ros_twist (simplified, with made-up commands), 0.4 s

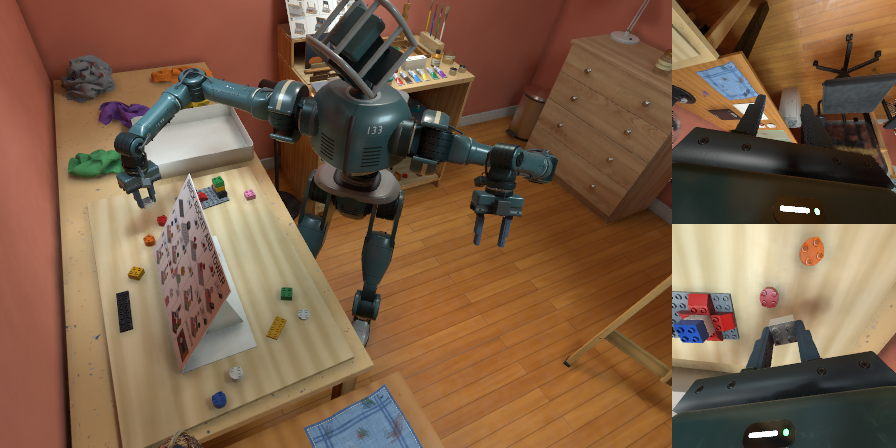R 316 -583 100, 0 -1 -100, 91 -41 1, 31. L 305 413 283, 46 12 -88, -25 97 0, 50. Base. Camera 1122 199 1037, -69 -15 -71, -28 96 7

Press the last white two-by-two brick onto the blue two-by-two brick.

right_twist: {linear: {x: -0.171, y: 0.105, z: 0.079}, angular: {x: 0.01, y: -0.01, z: -0.41}}
right_gripper: {position: 0.001}
left_twist: {linear: {x: 0.000, y: 0.000, z: 0.000}, angular: {x: 0.00, y: 0.00, z: 0.00}}
left_gripper: {position: 0.050}
cmd_vel: {linear: {x: 0.000, y: 0.000}, angular: {z: 0.000}}
